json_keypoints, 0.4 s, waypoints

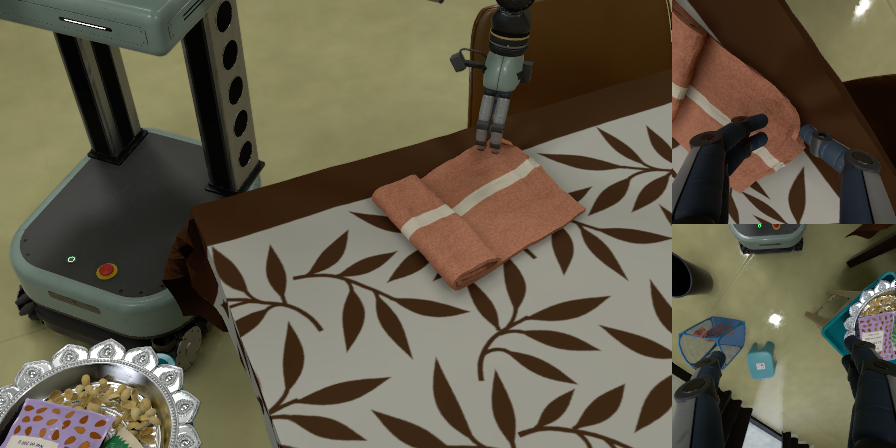R 665 72 993, 0 0 -100, 0 100 0, 126, tips 0 -75 146, 12 74 147, -12 74 147. L 68 854 795, 24 1 -97, -97 -6 -24, 35, tips 0 26 145, 12 -25 146, -12 -26 147. Camera 1093 1054 1673, -62 -30 -72, -39 92 -4
{"right": {"points": [665.2, 72.1, 1112.9, 665.3, -1.2, 993.1, 665.2, 144.9, 992.8], "thumb": [0.0, -74.9, 145.6], "index": [11.5, 73.6, 146.7], "middle": [-11.5, 73.6, 146.7]}, "left": {"points": [39.0, 852.3, 911.0, 41.5, 852.2, 787.9, 94.6, 855.4, 801.2], "thumb": [0.0, 26.4, 145.5], "index": [11.5, -25.4, 146.4], "middle": [-11.5, -25.7, 146.9]}}

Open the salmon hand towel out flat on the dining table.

{"right": {"points": [665.3, 71.4, 1112.7, 665.3, -1.8, 992.8, 665.3, 144.3, 992.6]}, "left": {"points": [88.7, 847.2, 953.2, 83.7, 851.4, 830.3, 137.8, 846.8, 840.3], "thumb": [0.0, 27.0, 146.0], "index": [11.5, -25.9, 146.5], "middle": [-11.5, -25.8, 146.7]}}
